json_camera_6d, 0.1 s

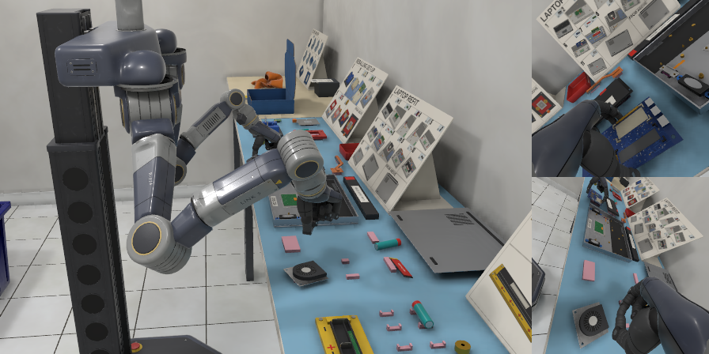R 94 115 1113, 1 93 36, 41 -33 85, 0, tips 17 41 106, 20 50 107, 7 45 63, -10 43 56, -22 42 51. L 13 -50 1780, 2 94 35, -100 3 -2, 81, tips 15 1 124, 24 -95 125, 7 -95 125, -10 -40 61, -21 -40 55. Base. Camera 620, 0 -93 -36
{"right": {"position": [0.094, 0.115, 1.113], "rotation": [-0.913, -0.138, 0.383, 0.407, -0.332, 0.851], "gripper": 0.000, "thumb": [0.017, 0.041, 0.106], "index": [0.020, 0.050, 0.107], "middle": [0.007, 0.045, 0.063], "ring": [-0.010, 0.043, 0.056], "little": [-0.022, 0.042, 0.051]}, "left": {"position": [0.013, -0.050, 1.780], "rotation": [0.032, 0.350, -0.936, -0.999, 0.032, -0.022], "gripper": 0.081, "thumb": [0.015, 0.001, 0.124], "index": [0.024, -0.095, 0.125], "middle": [0.007, -0.095, 0.125], "ring": [-0.010, -0.040, 0.061], "little": [-0.021, -0.040, 0.055]}, "base": [0.000, 0.000, 0.000]}

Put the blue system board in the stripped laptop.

{"right": {"position": [0.094, 0.115, 1.113], "rotation": [-0.913, -0.137, 0.384, 0.407, -0.332, 0.851], "gripper": 0.000, "thumb": [0.020, 0.056, 0.095], "index": [0.023, 0.036, 0.096], "middle": [0.007, 0.044, 0.063], "ring": [-0.010, 0.043, 0.056], "little": [-0.021, 0.042, 0.051]}, "left": {"position": [0.014, -0.074, 1.768], "rotation": [0.032, 0.349, -0.936, -0.999, 0.033, -0.022], "gripper": 0.066, "thumb": [0.015, -0.009, 0.125], "index": [0.023, -0.090, 0.126], "middle": [0.007, -0.091, 0.125], "ring": [-0.010, -0.040, 0.058], "little": [-0.021, -0.040, 0.053]}, "base": [0.000, 0.000, 0.000]}
